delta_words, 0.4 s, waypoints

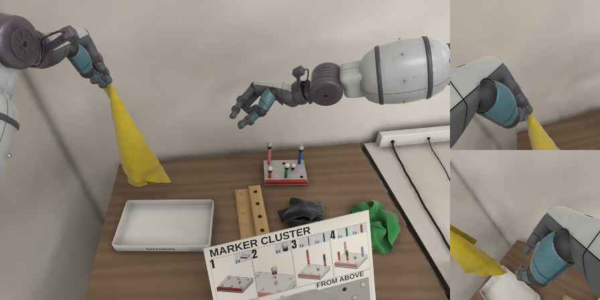R 6 543 743, -75 58 -33, -40 0 92, 14, tips 21 34 153, 23 83 155, 8 55 92. L -300 348 658, 26 92 29, 15 26 -95, 0, tips 13 -51 152, 27 -55 152, 6 -65 157. Base. Camera 931, -4 66 75, 100 6 0

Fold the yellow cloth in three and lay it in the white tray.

R near 1 tipaway 0 open 1t500500500i501500500m500500500 L right 0 tipaway 0t511479492i501510496m500512494 B500500500
